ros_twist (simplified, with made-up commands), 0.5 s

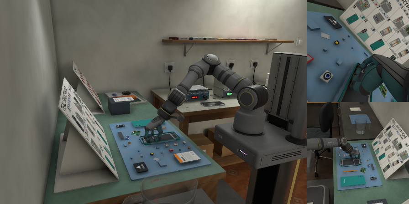R 518 -48 10, 0 0 -100, 100 -6 0, 1, tips 15 28 91, 16 46 92, 6 38 54. Base. Camera 804 749 452, -32 -90 -30, -94 33 1

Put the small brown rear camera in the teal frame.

twist: {linear: {x: 0.000, y: 0.000, z: 0.000}, angular: {x: 0.00, y: 0.00, z: 0.00}}
gripper: {position: 0.004}
thumb: {thumb_x: 0.000, thumb_y: -0.015, thumb_z: 0.005}
index: {index_x: -0.002, index_y: 0.015, index_z: 0.005}
middle: {middle_x: 0.000, middle_y: 0.000, middle_z: 0.000}
cmd_vel: {linear: {x: 0.000, y: 0.000}, angular: {z: 0.000}}
